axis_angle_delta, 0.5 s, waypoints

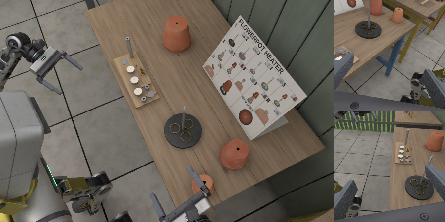R 379 -212 346, 8 93 -35, 97 1 25, 110. L 284 326 258, 39 -79 -47, -90 -43 -2, 110. Base. Camera 306 -335 1079, 22 38 -90, 83 -55 -3

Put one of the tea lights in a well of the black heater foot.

right position: 0.3 -0.2 -0.2
left position: 0.3 -0.2 0.0
base: 6.6 -0.5 -8.9
